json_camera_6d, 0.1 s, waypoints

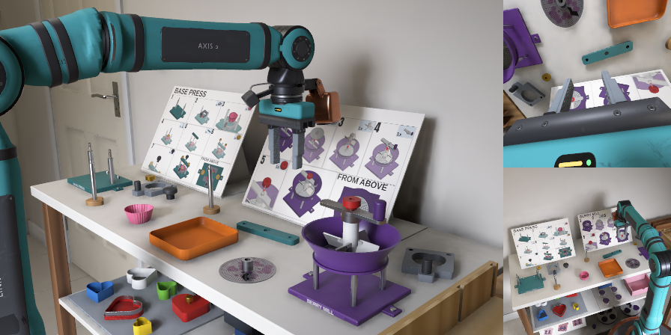R 70 -15 1064, 1 96 27, -70 -18 69, 50. Camera 444, -2 -97 -26
{"arm": {"position": [0.070, -0.015, 1.064], "rotation": [-0.713, 0.192, -0.674, -0.701, -0.183, 0.689], "gripper": 0.050}}

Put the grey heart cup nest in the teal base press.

{"arm": {"position": [0.142, 0.015, 1.024], "rotation": [-0.716, 0.194, -0.671, -0.698, -0.174, 0.695], "gripper": 0.050}}
